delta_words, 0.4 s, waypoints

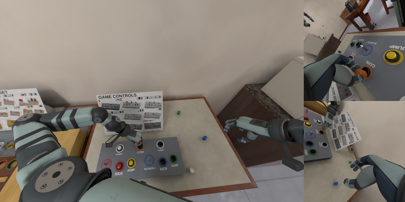R 320 388 158, 0 100 0, -56 0 83, 33, tips 12 16 104, 20 62 105, 5 62 105, -8 34 55. L -88 598 198, 0 100 0, -98 0 17, 16, tips 13 -24 104, 20 -52 106, 6 -53 105, -8 -36 47. Base. Head 16 49. Camera 1519, 0 76 65, 100 0 0

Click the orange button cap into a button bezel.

R near 1 ccw 1 open 1t500500500i500501500m500500500r500500499 L right 16 down 10 near 5 cw 3 close 14t502481494i498511496m499509496r500500500 B500500500 E499500
